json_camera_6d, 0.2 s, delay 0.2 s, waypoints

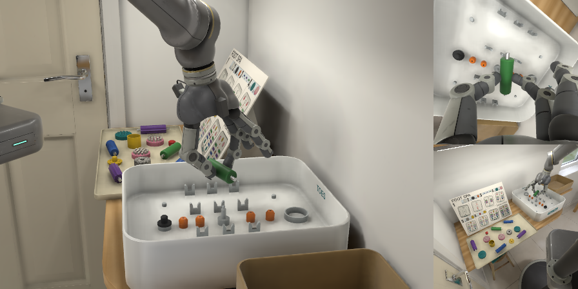R 3 38 1035, 18 88 45, 82 -38 43, 19, tips 0 -21 176, 30 95 176, 0 21 178, -30 98 175. Base. Camera 539, 0 -94 -34
{"arm": {"position": [0.003, 0.038, 1.035], "rotation": [-0.545, -0.292, 0.786, 0.820, -0.382, 0.427], "gripper": 0.019, "thumb": [0.000, -0.021, 0.176], "index": [0.030, 0.095, 0.176], "middle": [0.000, 0.021, 0.178], "ring": [-0.030, 0.098, 0.175]}, "base": [0.000, 0.000, 0.000]}

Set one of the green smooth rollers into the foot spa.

{"arm": {"position": [0.064, 0.090, 0.957], "rotation": [-0.237, -0.326, 0.915, 0.947, -0.288, 0.143], "gripper": 0.006, "thumb": [0.000, -0.012, 0.173], "index": [0.030, 0.094, 0.176], "middle": [0.000, 0.007, 0.173], "ring": [-0.030, 0.098, 0.176]}, "base": [0.000, 0.000, 0.001]}
